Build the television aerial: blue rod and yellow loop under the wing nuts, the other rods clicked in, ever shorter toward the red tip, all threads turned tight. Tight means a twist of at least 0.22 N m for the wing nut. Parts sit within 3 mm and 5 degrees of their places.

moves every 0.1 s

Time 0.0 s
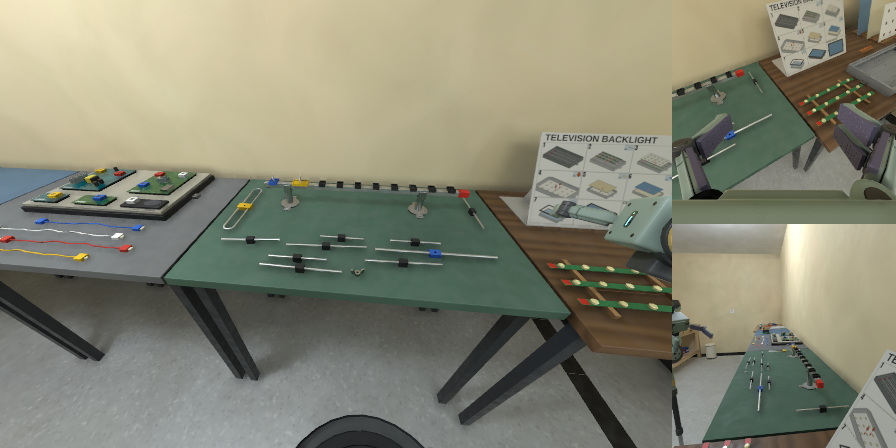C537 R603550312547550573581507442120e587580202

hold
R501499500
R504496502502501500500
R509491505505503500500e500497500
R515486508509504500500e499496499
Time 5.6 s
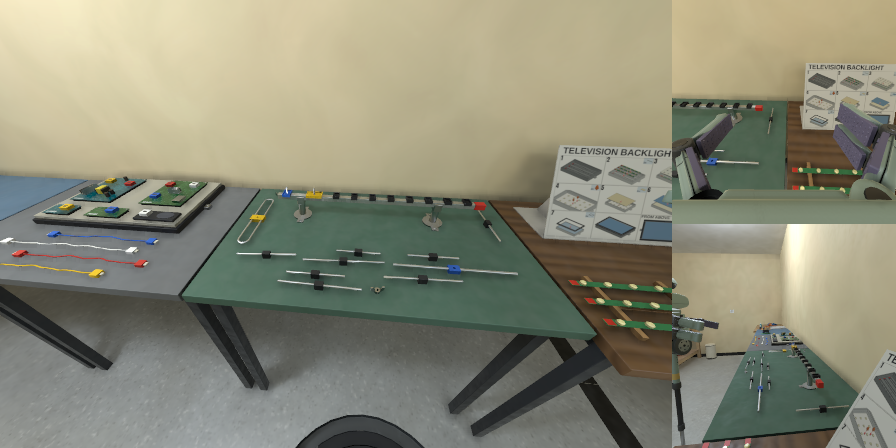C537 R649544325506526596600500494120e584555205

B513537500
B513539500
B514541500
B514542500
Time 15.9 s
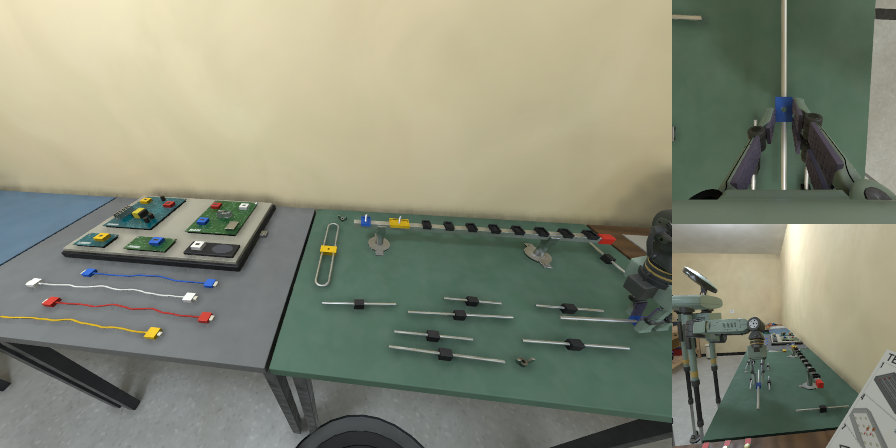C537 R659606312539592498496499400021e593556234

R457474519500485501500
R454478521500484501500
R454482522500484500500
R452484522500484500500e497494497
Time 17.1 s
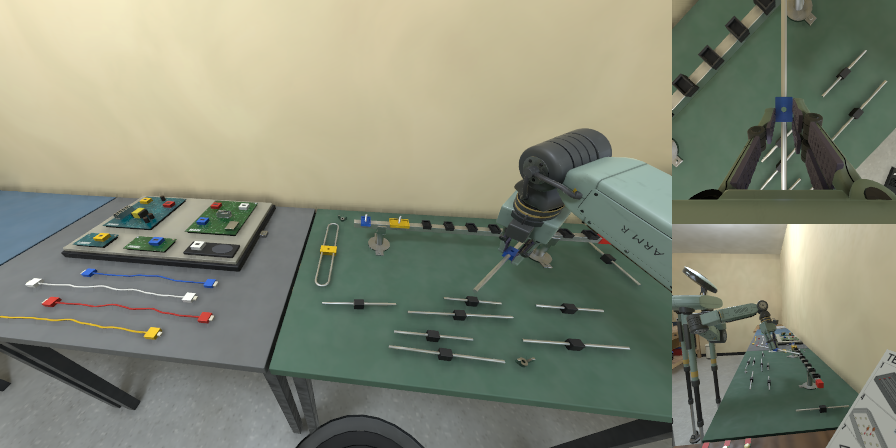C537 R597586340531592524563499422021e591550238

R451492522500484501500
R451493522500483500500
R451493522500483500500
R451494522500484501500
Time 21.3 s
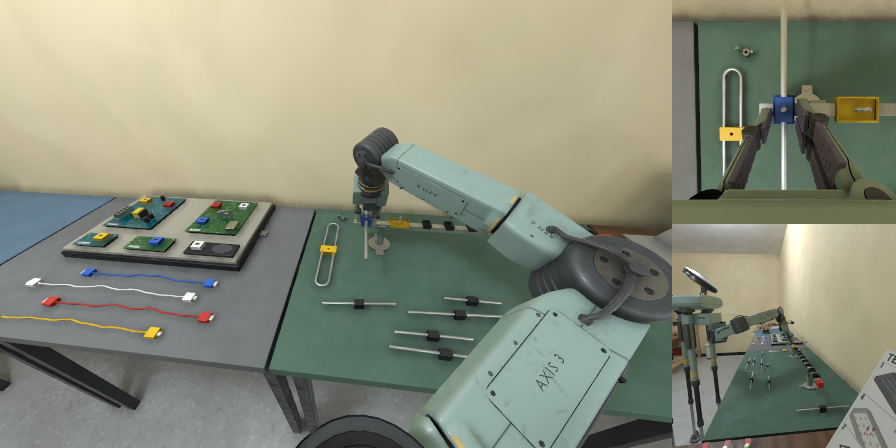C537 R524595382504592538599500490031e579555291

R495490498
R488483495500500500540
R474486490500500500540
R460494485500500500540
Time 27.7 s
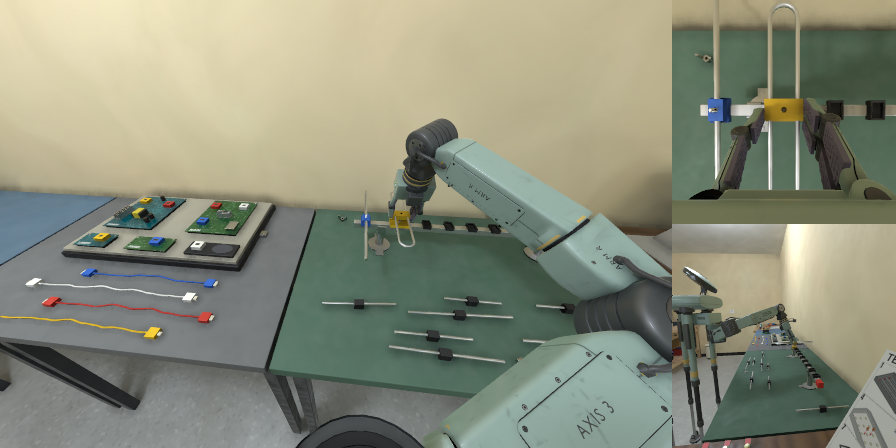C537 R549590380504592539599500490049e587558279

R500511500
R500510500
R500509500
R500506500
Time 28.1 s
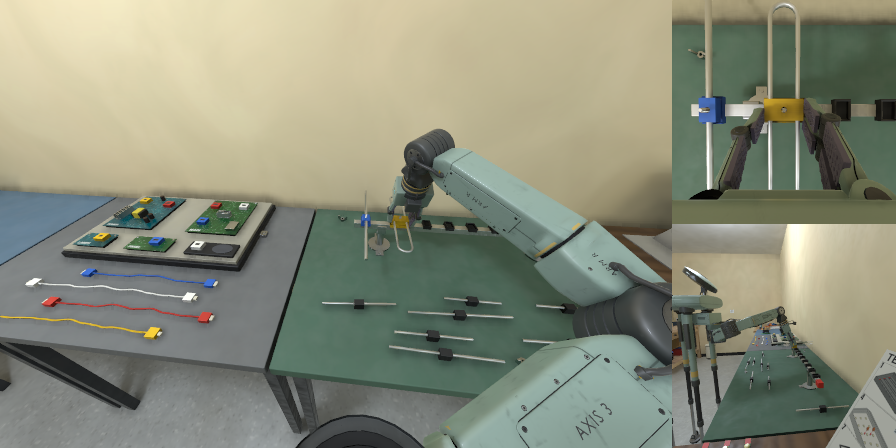C537 R549594380504592539599500490049e588560278

R500505500
hold
hold
hold
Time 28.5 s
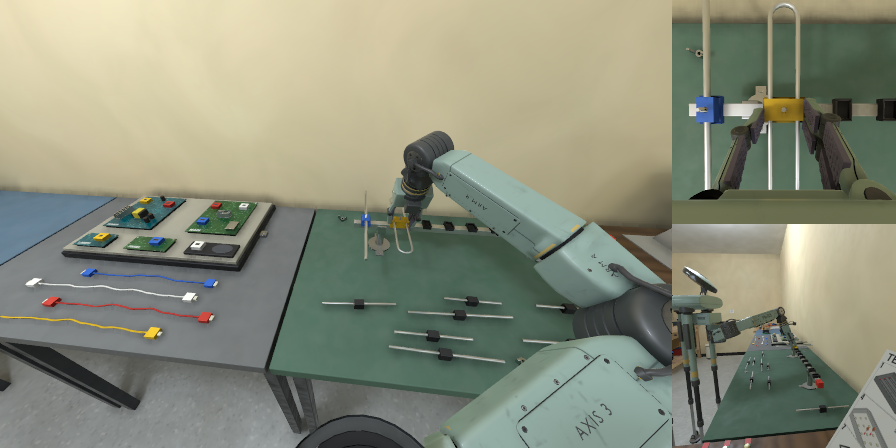C537 R549595380504592539599500490049e588560278

R500502500500500500510
hold
hold
hold
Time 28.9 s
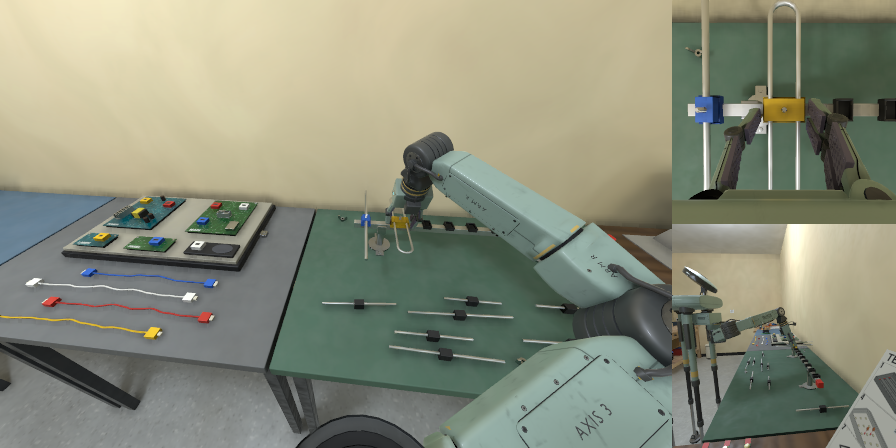C537 R549595380504592539599500490059e588561278

R501498499500500500478
R503488495500499500500
R506478488499496500500
R511480479498490500500
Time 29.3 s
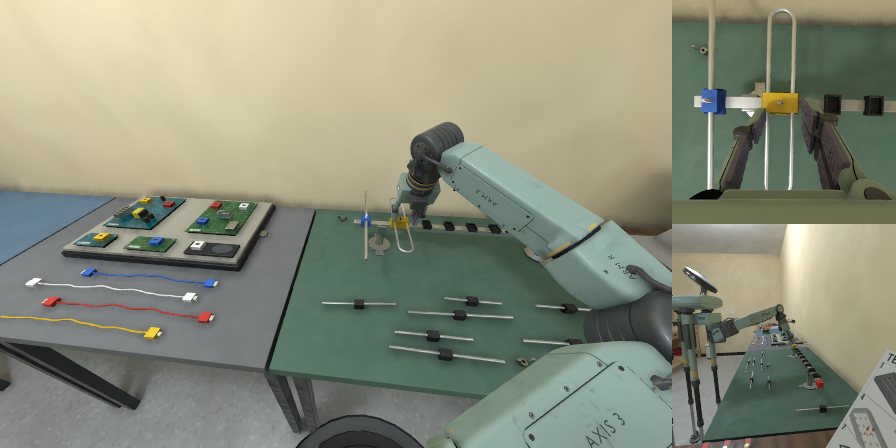C537 R551591377503592539600500492046e588559276

R515489472496485500500e509507479
R516495469495482500500
R515497470496481500500
R516498469496481499500
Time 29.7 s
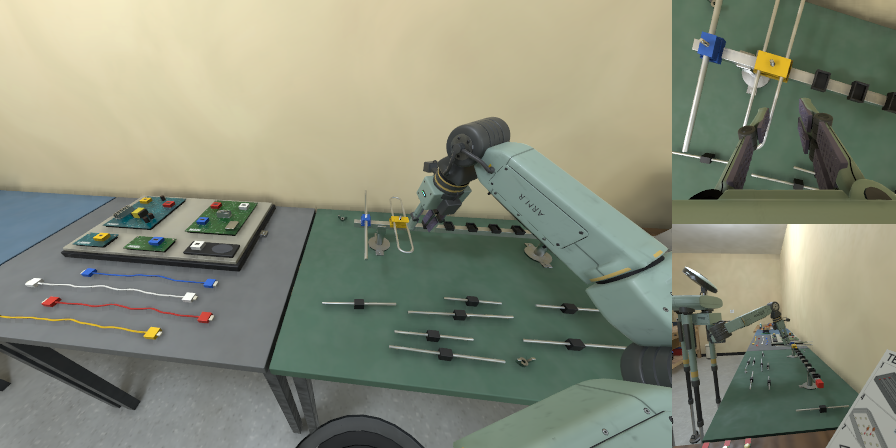C537 R557587364494594534598500518037e592562266

R516499470495482499500
R516501470495481499500
R516502470495482498500
R516501469496482498500e503502480
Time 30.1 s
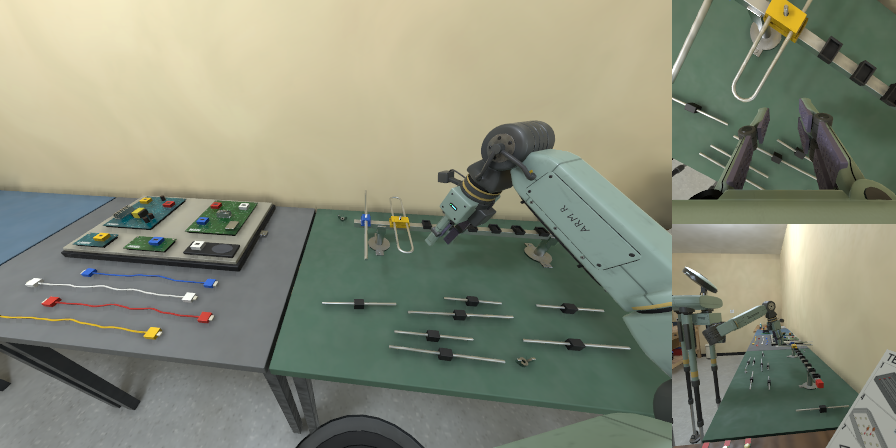C537 R564587351488596525590499544038e595566257

R516502469496481498500e501491475
R516503470496482498500e499483472
R516503470496482497500e498485474
R516504469496481497500e497486473
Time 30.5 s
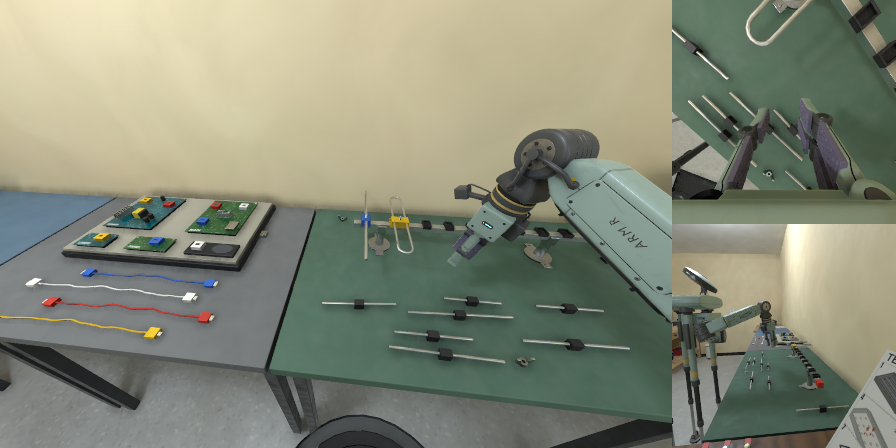C537 R572588336486598515571499570038e595561245

R516504470496482497500e496487475
R516504470497482496500e495487475
R517505470497482496500e495491475
R517506470497482497500e496496476
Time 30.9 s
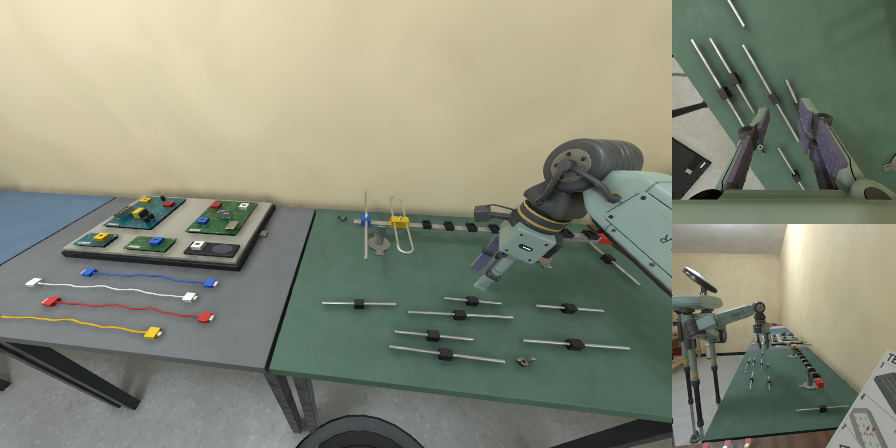C537 R580590323488599507550500587037e593556233

R517507470498481496500e494493475
R516508470498481496500e494496475
R515508471498482496500e495502477
R516510471498482496500e493499475
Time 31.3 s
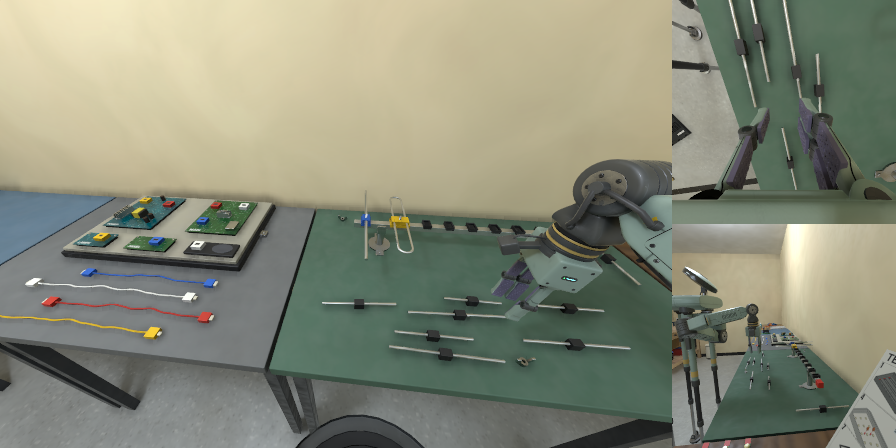C537 R587594310493600502524500597037e591556222

R516511472499482496500e491497474
R515514472499481496500e493505474
R514517475500483496500e492505475
R511523481500488497500e491500478
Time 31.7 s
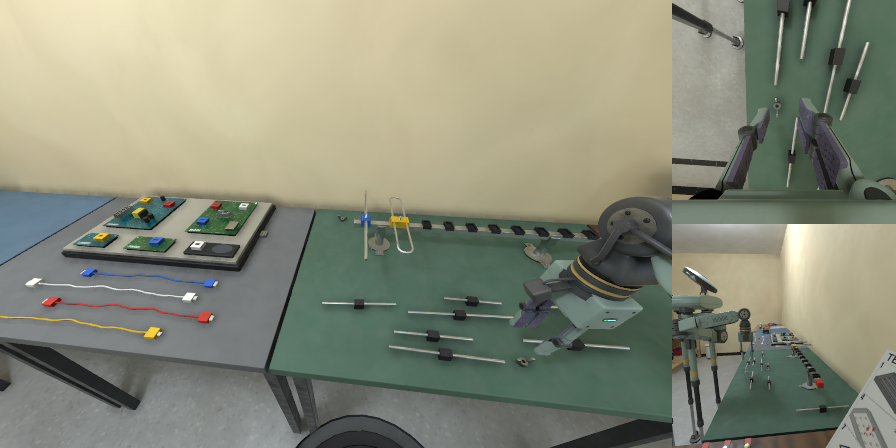C537 R593601298498600501498499600037e587557210

R507525487500493498500e494503485
R504516494500496499500
R501506498
hold
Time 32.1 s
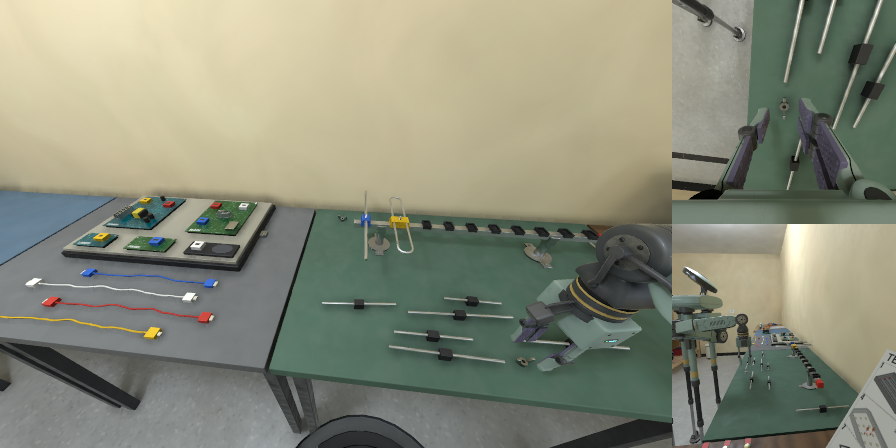C537 R594607296499600501492499600037e586558206

hold
hold
R503508500500501500489
R505517500
R504523500
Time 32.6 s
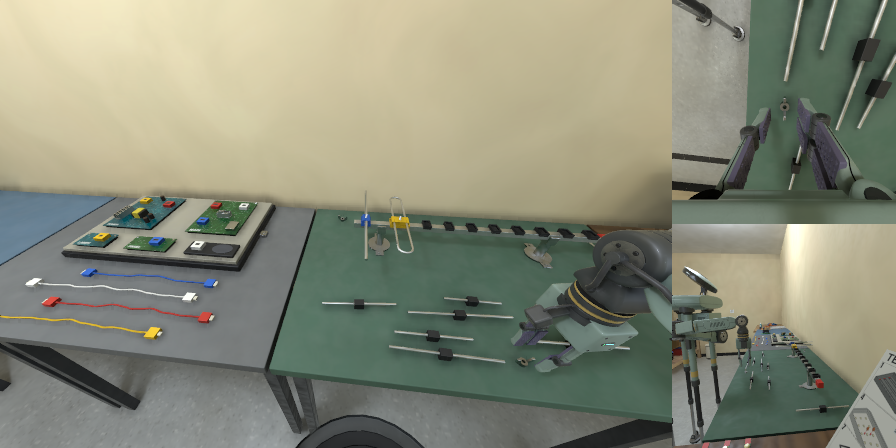C537 R596610296499600500493499600031e586560206

R503524500
R501519500
R500513500
R500507500
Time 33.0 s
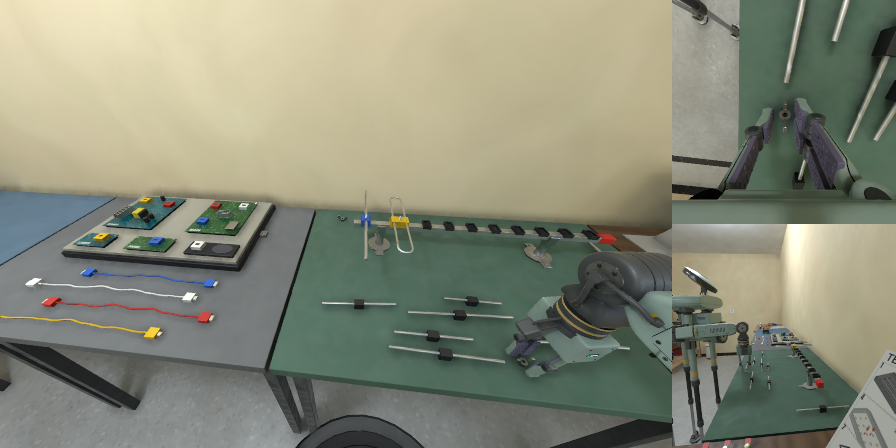C537 R596618296499600500493500600026e587564206

hold
hold
hold
R500500500499500500474
hold
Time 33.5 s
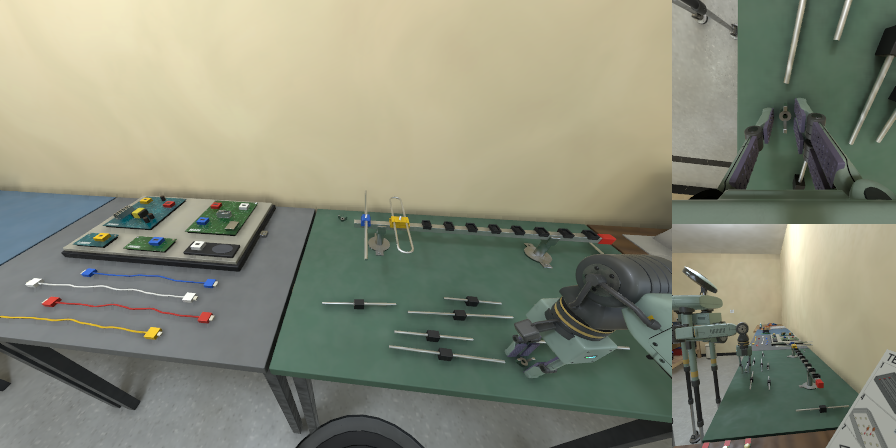C537 R596619296500600500493500600026e587564206

hold
hold
hold
hold
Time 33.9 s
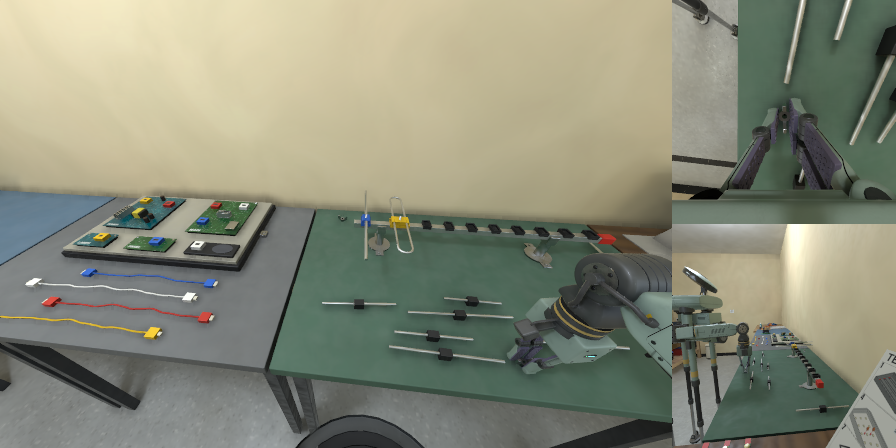C537 R596620296500600500493500600013e587564206

hold
hold
R499491501
R499477503
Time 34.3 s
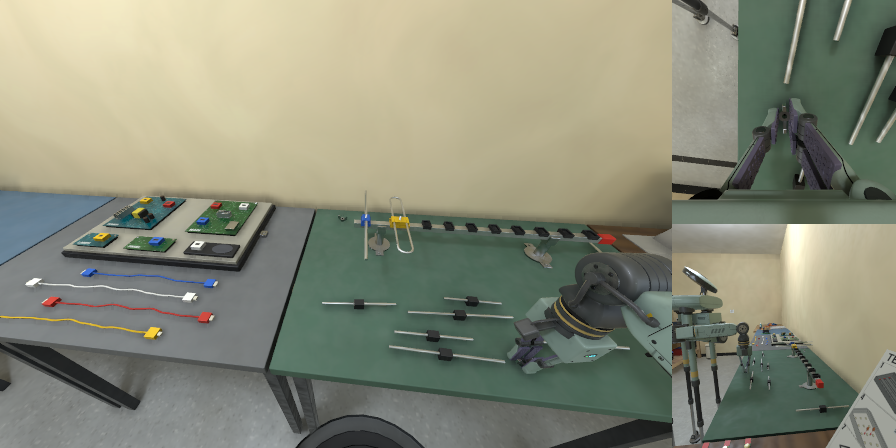C537 R596618296500600500493500600013e587563206

R495466511500503499500
R489462523500506500500
R483463533500508500500
R480469539500509500500
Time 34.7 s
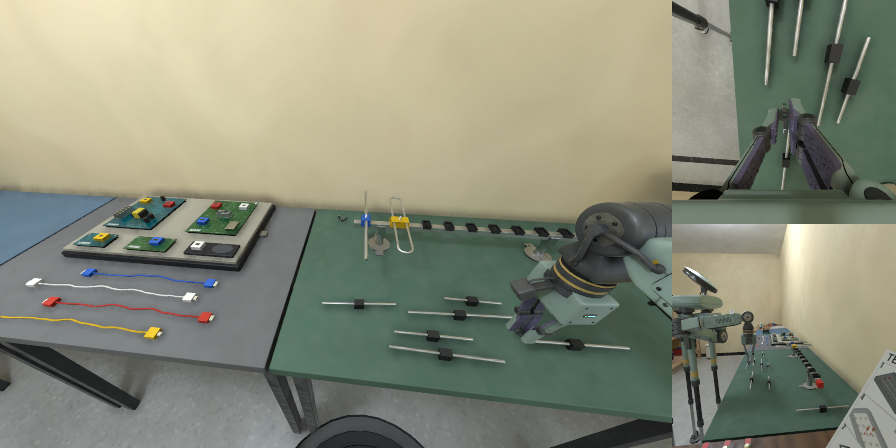C537 R592602305500600500501500600012e588554216

R479474543500509500500
R477477546501509500500
R476480546501509500500
R477483546501509500500e502495549
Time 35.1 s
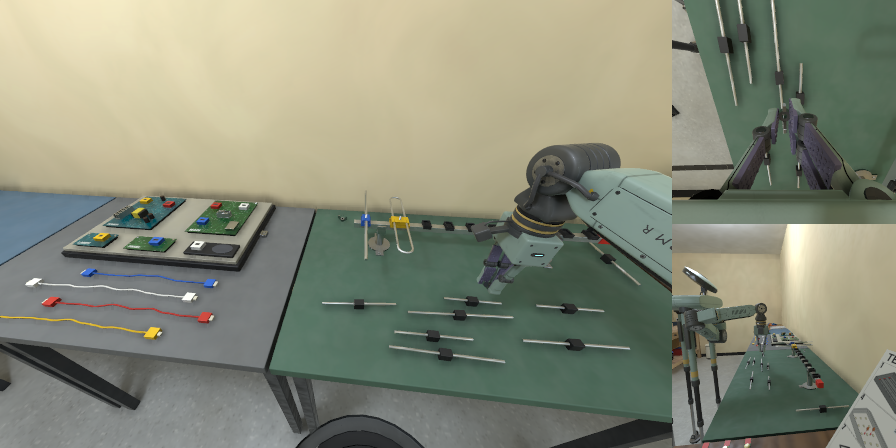C537 R582592324500600500515500599012e589545235

R477485547500509500500e501499551
R477487548500509500500
R476488547501508500500
R475490548501509500500
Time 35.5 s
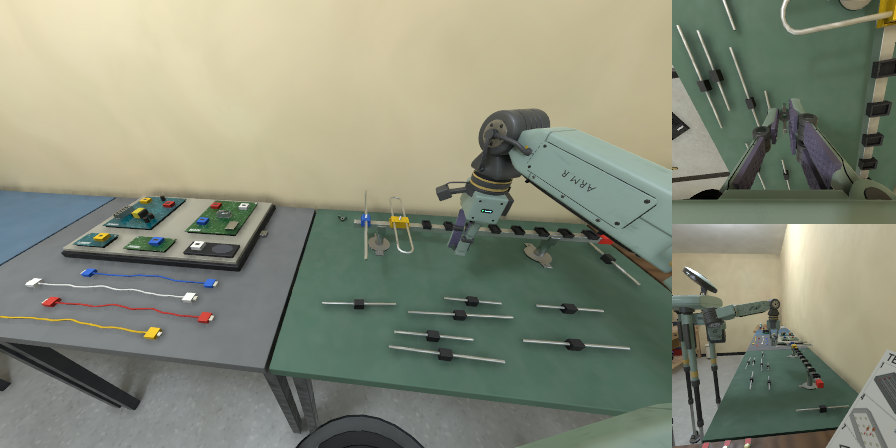C537 R571586345500600499528501596012e587542258

R476492550501509500500
R476494549501509499500
R476496548501509499500
R476499548501508499500
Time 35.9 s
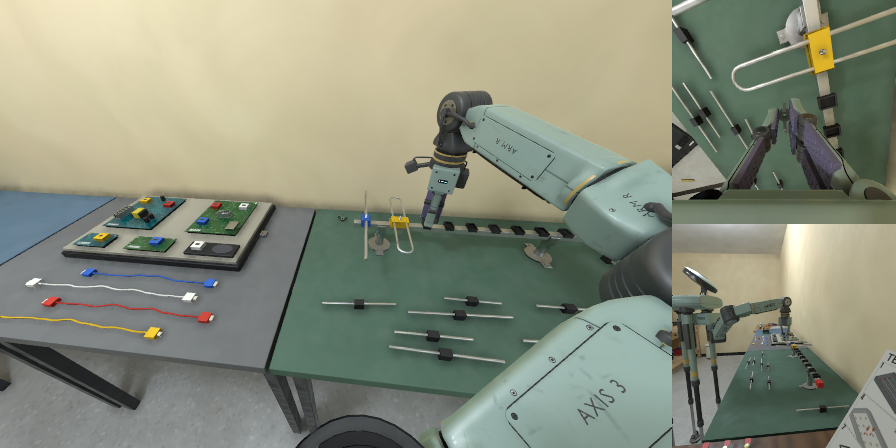C537 R562583364500600499540501592012e579540280

R480505543501507500500
R486514532501505500500
R492515518
R497509507
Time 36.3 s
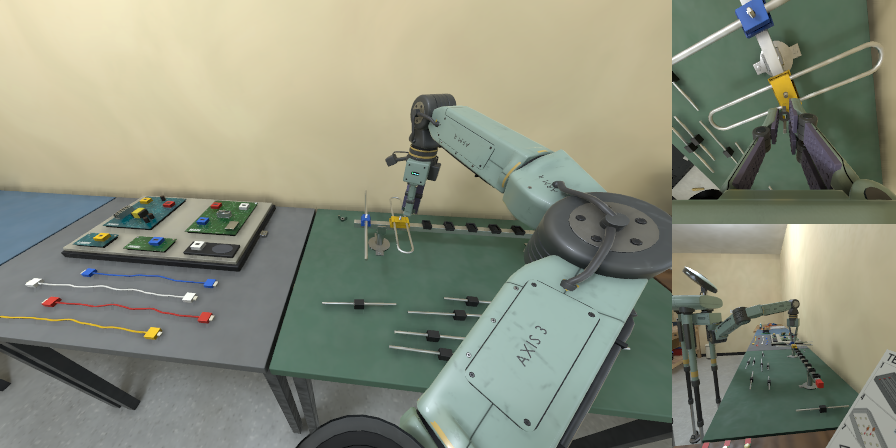C537 R553587381500600499548501588012e571542294

hold
hold
hold
hold
hold
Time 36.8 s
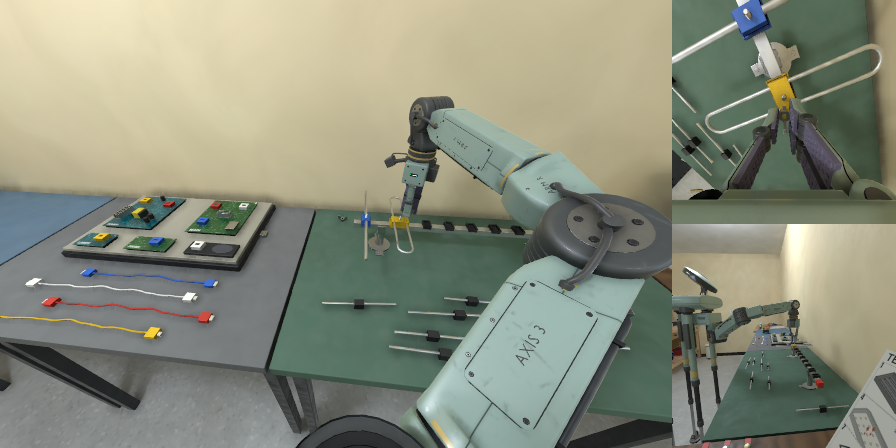C537 R553587381500600500548500588012e572543294

hold
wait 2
R494503503
R488506506
R490506505
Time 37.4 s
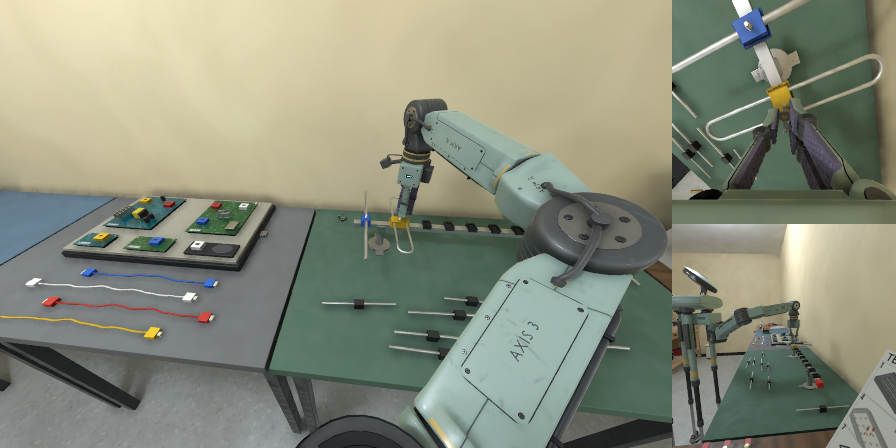C537 R551589382500600500548500588012e571543296

R496504502
R500503500
R501504500
R500505500
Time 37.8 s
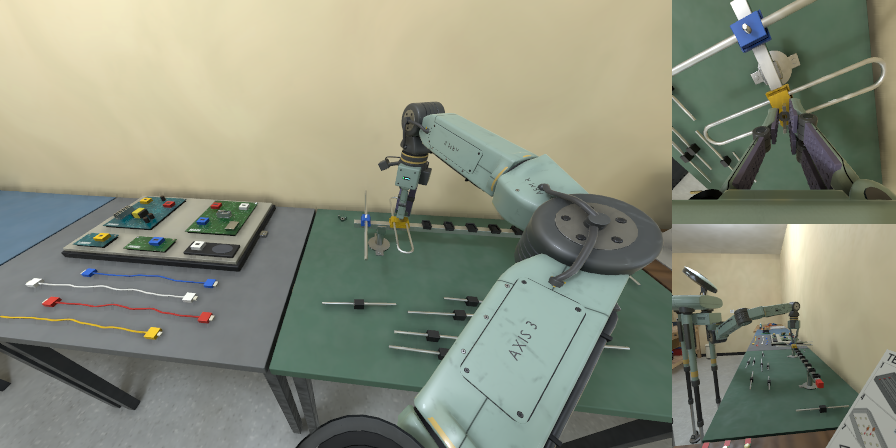C537 R550590383500600500548500588012e571544296

R500506500
R500505500
R500503500
hold
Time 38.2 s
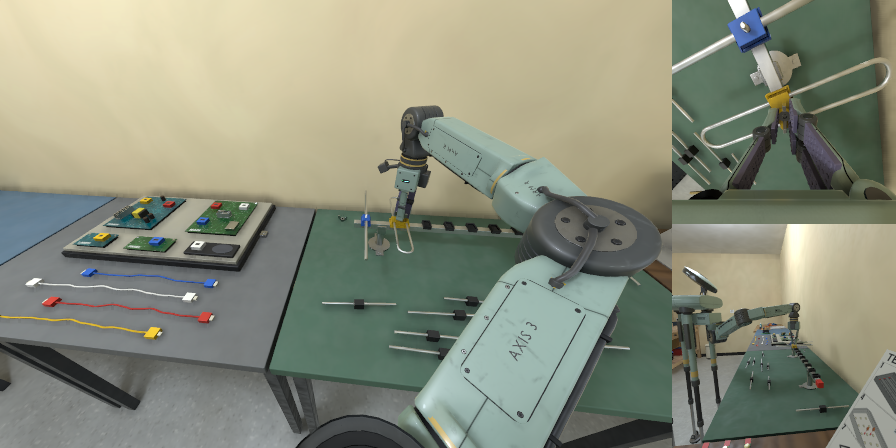C537 R550592383500600500548500588012e571545296

R500502500500503500500
R500502500500519500500
R500502500500537500500e501502500
R500502500500545499500
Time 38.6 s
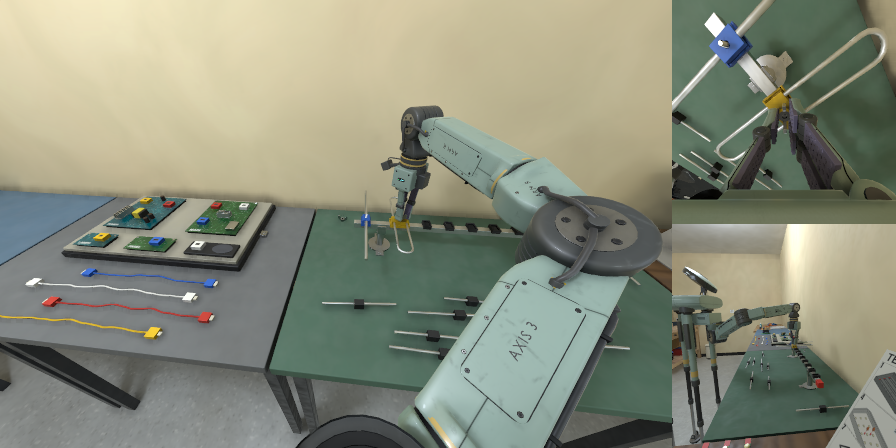C537 R549592383500600500576500565012e571545296

R500502500500544500500
R500502500500528500500
hold
hold
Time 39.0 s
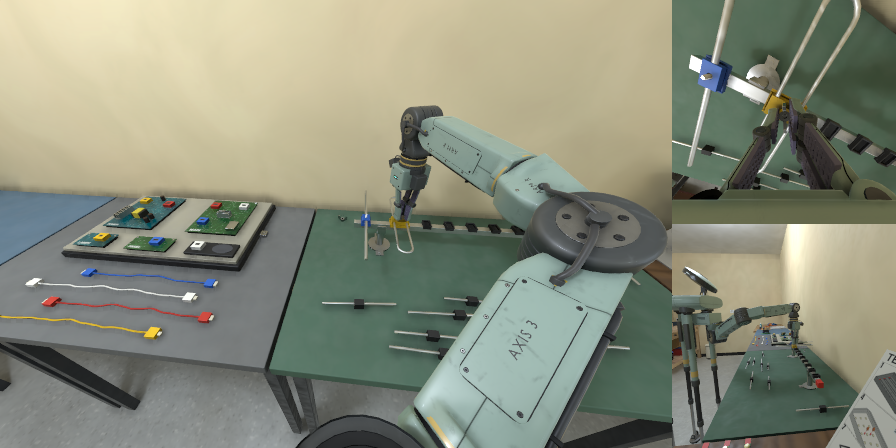C537 R549592383500600500593500537012e571543296

hold
R500502500500500500522
hold
hold
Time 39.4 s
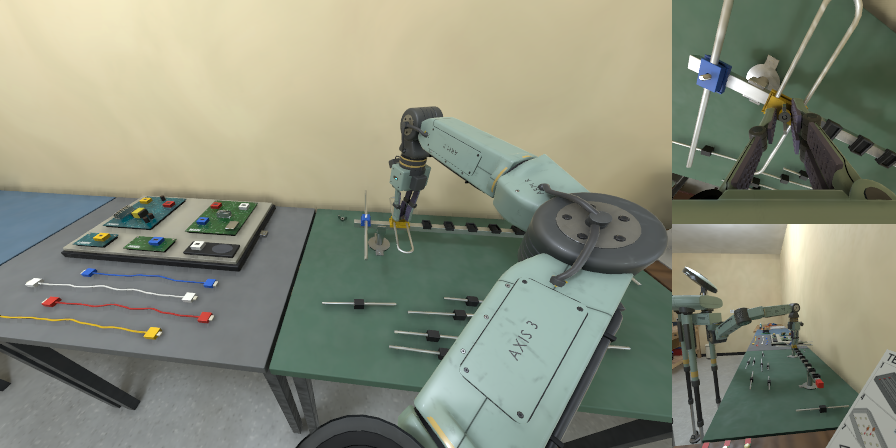C537 R549593383500600500593500537023e571543295

hold
hold
hold
R501499500
R502498501
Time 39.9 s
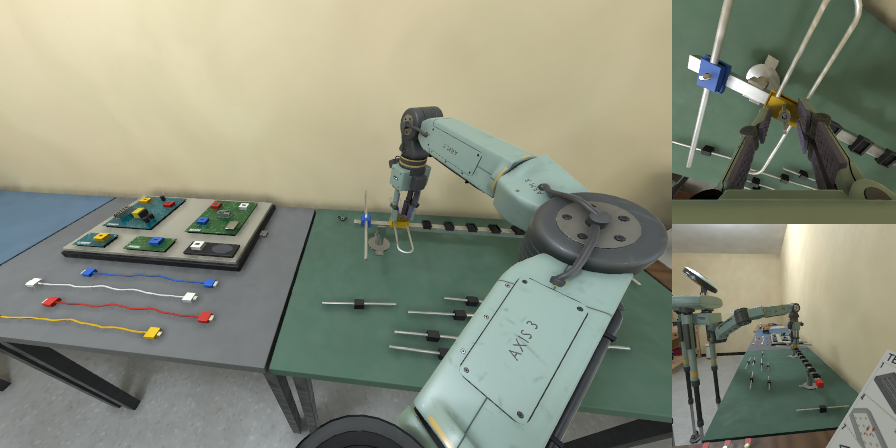C537 R550592383500600500593500537035e571543295

R501498507500499500500
R500500516500495500500
R502501520500492500500
R508501518500492500500
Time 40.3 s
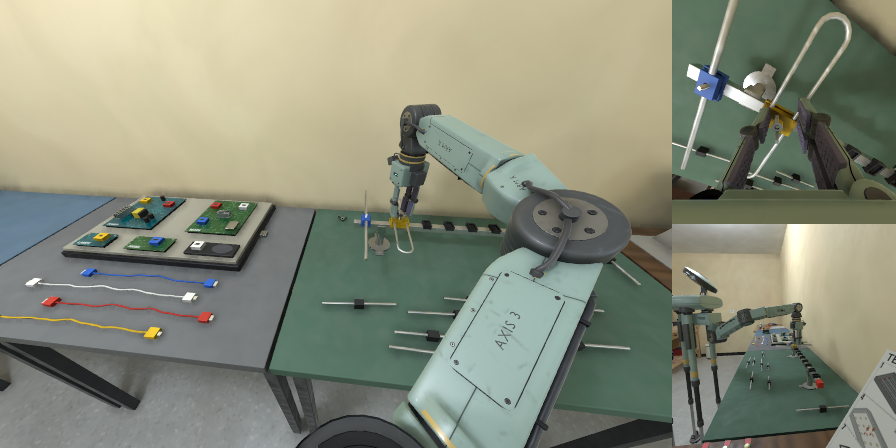C537 R550592387500600500591500541035e567545301

R513500512500492499500
R518500506500492499500
R518500499500492500500
R517500491501492500500
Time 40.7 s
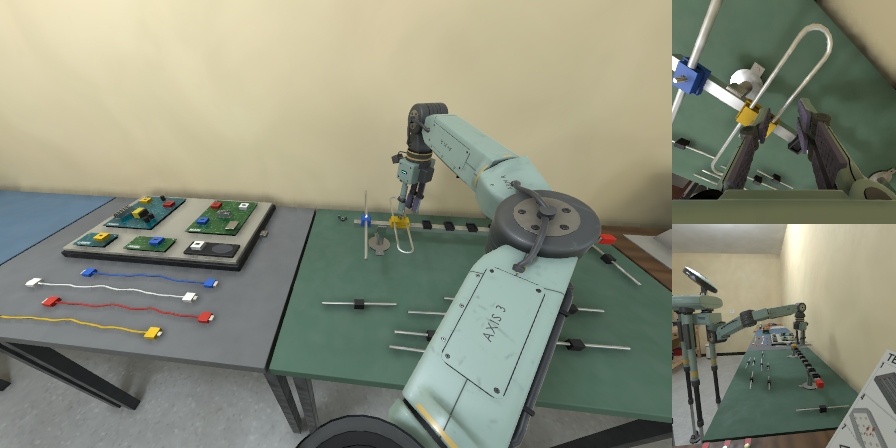C537 R557592391500600499585501553035e566547303

R512500485501491500500
R506500482500491500500
R497500483500492500500
R490500485500492500500
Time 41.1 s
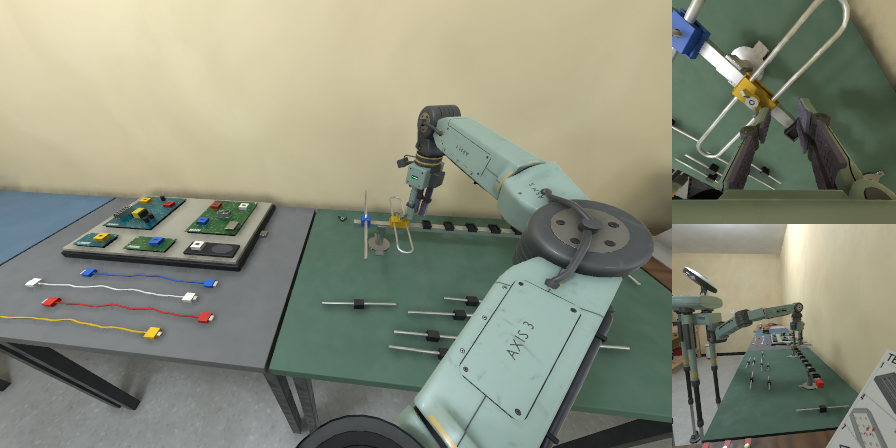C537 R560592385500600500578500563034e572546296

R484500490499492500500
R480500496499492500500
R479500504500491500500
R481500511500491500500
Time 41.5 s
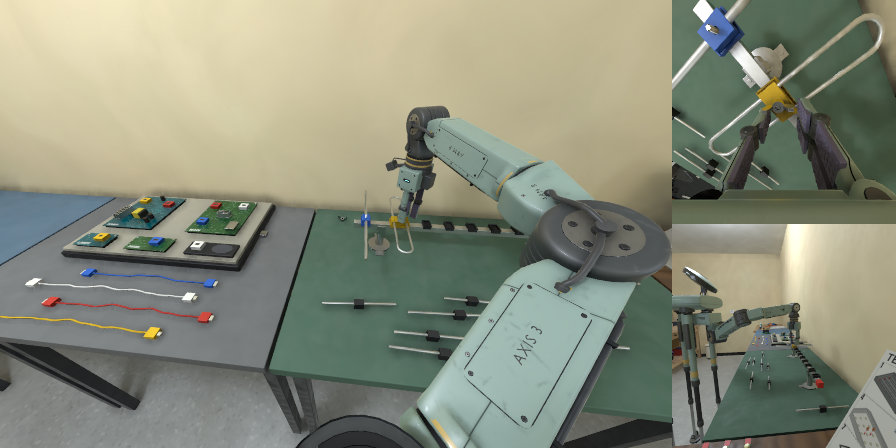C537 R552592382501600500568499573034e572545295

R485500516500492501500
R490500520500492501500
R499501520500492500500
R507501518500492500500
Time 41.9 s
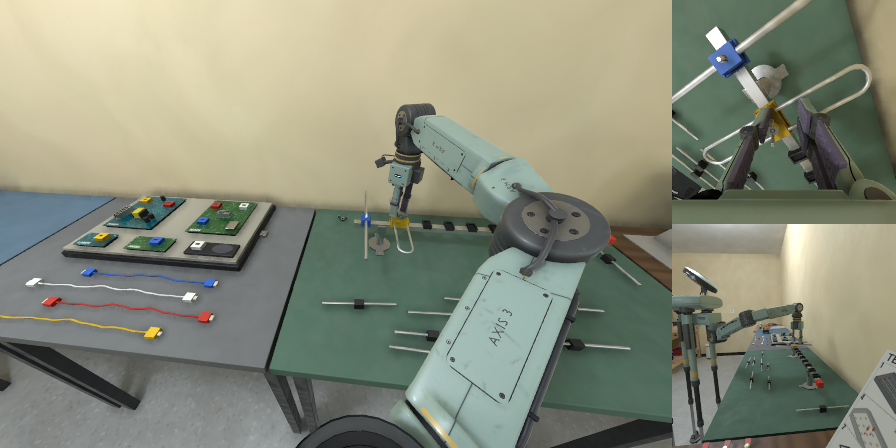C537 R548592389500600500560500580035e566547303

R513500513500492500500
R517500507501492500500
R519500499501492499500
R518500492501492499500
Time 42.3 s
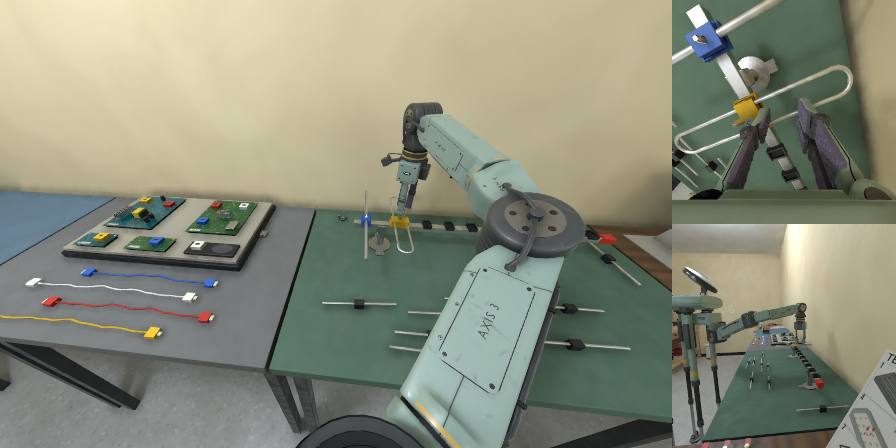C537 R554592393500600500548500588035e565549305

R513500487500492500500
R506500483500491500500
R497500482500491500500
R490500483500492500500
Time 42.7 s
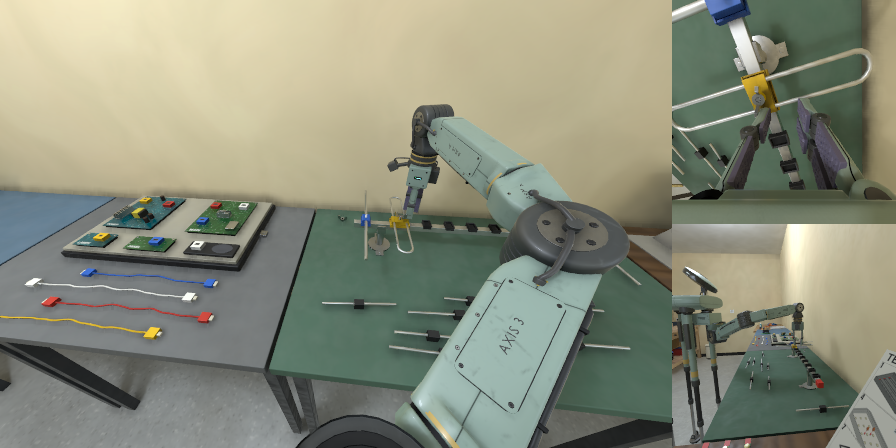C537 R557592388500600500538500593034e571548299

R485500488499492500500
R480500494499492500500
R477500501500491500500
R478500508500491501500
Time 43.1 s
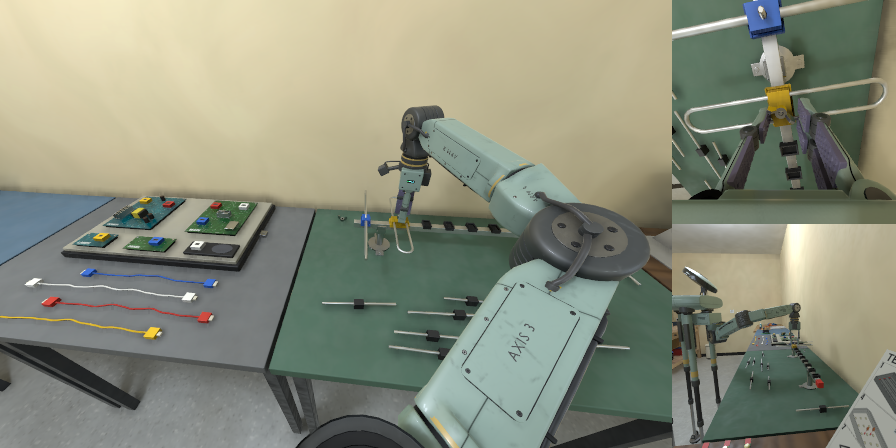C537 R551592383501600500526500596035e571548298

R483500514499492501500
R490501518500492500500
R498501519500492500500
R506500518500492500500
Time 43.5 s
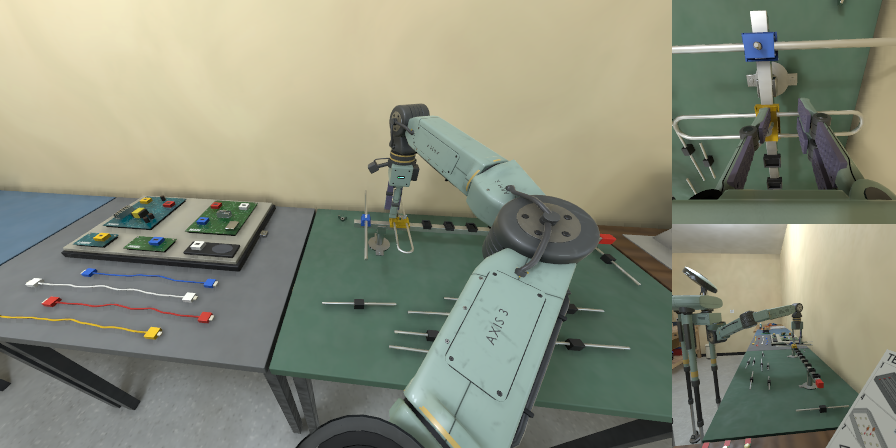C537 R545592391500600499512501599035e566549305

R513500514501492500500
R518500507501492500500
R519500500501492500500
R517501493500492500500
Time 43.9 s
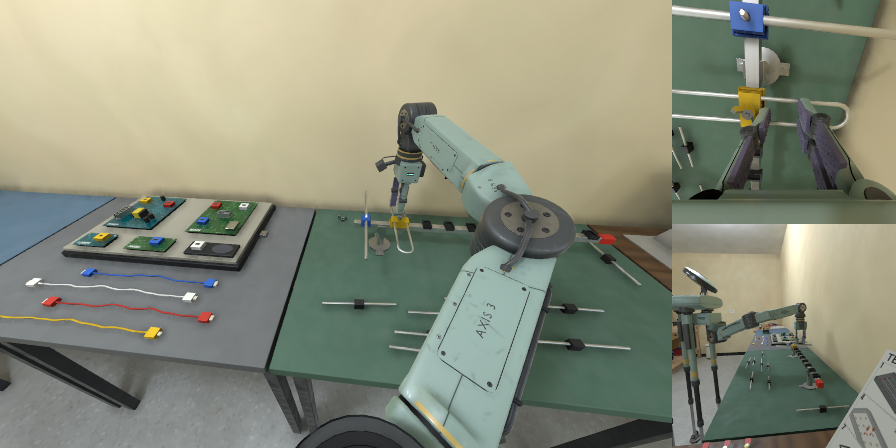C537 R551592394500600500500500600035e564551307

R512500487500491500500
R506500483500492500500
R499500481500492500500
R492500482500492500500
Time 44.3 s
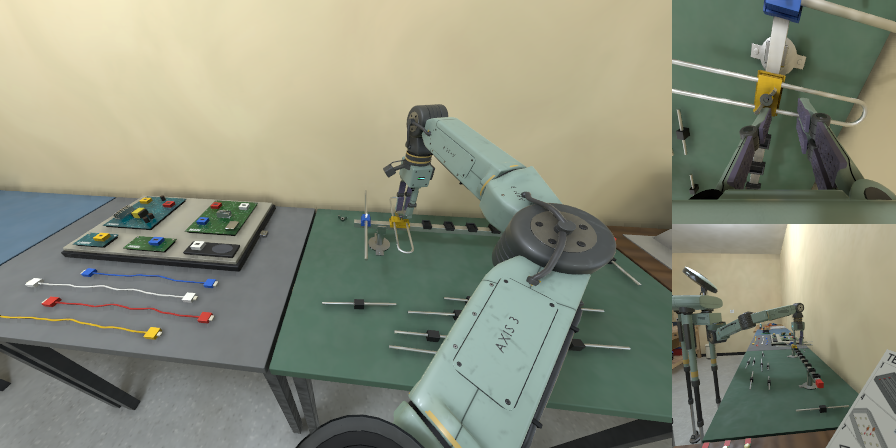C537 R554593387500600500487500599034e570550300

R490500487500493500500
R493500494
hold
hold
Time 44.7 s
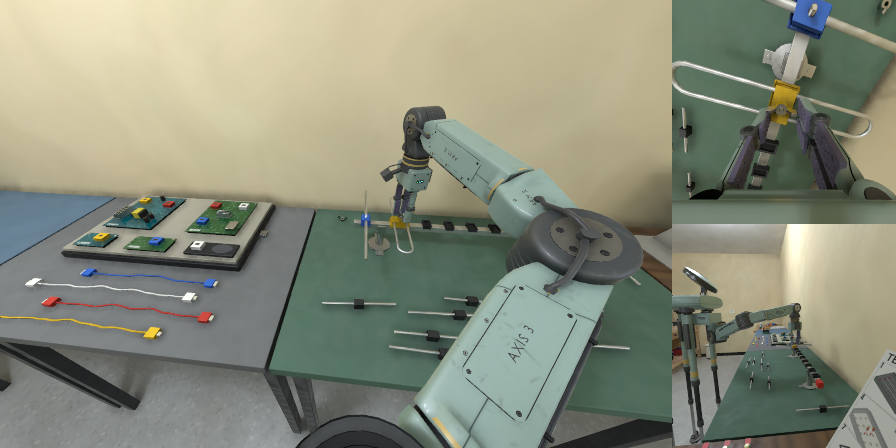C537 R552593384500600501481500598035e572550298

R490500499499497500500
R481500498500493500500
R477500502500492500500
R480500508500492500500
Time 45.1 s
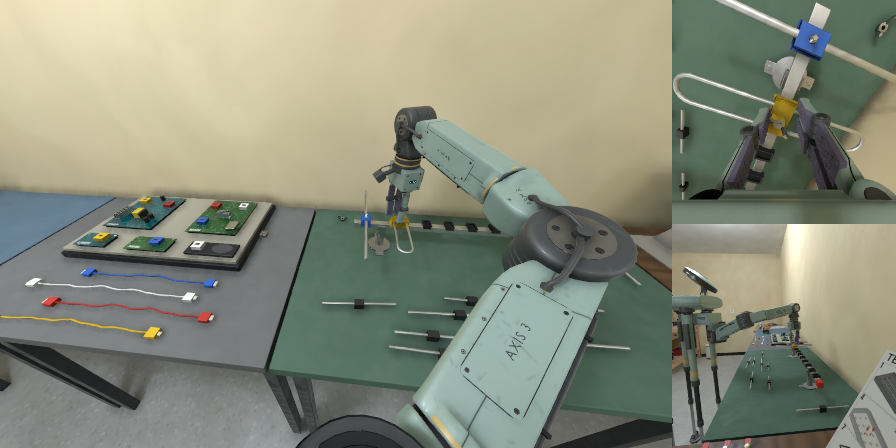C537 R545593384500600500473500596035e571550299

R487500515500492500500
R494500518500492501500
R501500518500491501500
R509501515500491500500
